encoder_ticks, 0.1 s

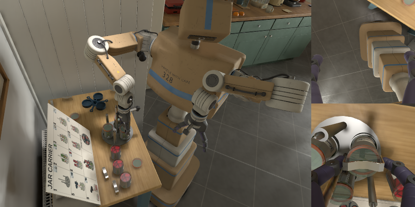R joints 102 14 -119 112 -63 1 121, 326 -151 85, 0 -1 -100, 43 90 -1, 53, tips 0 -35 145, 0 35 146. L joints 133 28 -107 129 -70 30 -80, 296 197 273, 0 0 -100, -1 -100 0, 126, tips 0 75 146, 0 -74 147. Torso joints 529. Base. Camera 817 322 955, -61 -37 -70, -60 79 10
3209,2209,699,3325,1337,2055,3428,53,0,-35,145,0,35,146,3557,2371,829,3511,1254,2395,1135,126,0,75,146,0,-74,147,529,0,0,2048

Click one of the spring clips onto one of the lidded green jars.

3215,2210,704,3330,1332,2060,3432,38,0,-1,134,0,-13,125,3558,2372,830,3513,1255,2395,1138,126,0,75,146,0,-74,147,529,0,0,2048
